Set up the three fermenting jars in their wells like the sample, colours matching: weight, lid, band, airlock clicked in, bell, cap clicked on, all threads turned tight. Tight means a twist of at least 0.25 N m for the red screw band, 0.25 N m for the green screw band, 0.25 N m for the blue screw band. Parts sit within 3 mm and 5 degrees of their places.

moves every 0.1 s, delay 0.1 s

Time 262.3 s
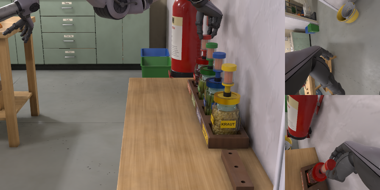C519 R560570626499600500577501564033t515522624i522569625m505570625r488543556l472539551e476534566 L360581685432573503455461420096t515512623i526395624m505394625r484394622l460398603e326558612

R499505499500500501500t503527492i499486496m500487495l500501500
R498509498499500502500t505542483i498478493m500479492r500499501l500500501
R496513497t506550475i498474490m500475489
R494517496498500502500i498474490
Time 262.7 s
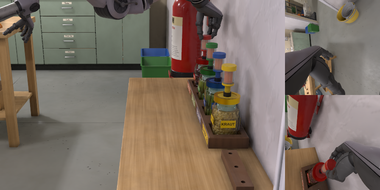C519 R560570626498600500577501564032t515522624i522569625m505569624r488543556l472540551e476534566 L361581685432574503455461420096t515512623i526395624m505394625r484394622l460398603e326558612

R493521495497499503500t507550474i498473490m500475489r500500499l500501500
R492524494497499504500l500501499
hold
hold
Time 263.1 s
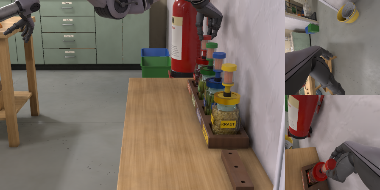C519 R560571626498600500576502565031t514523624i522569625m505569624r488542556l472540551e476534566 L361581685432574503455461420096t515512623i526395624m505394625r484394622l460398603e326558612

R494515495499500502500
R496508497500500501500
R499503499500500500500
R501498500500500499500
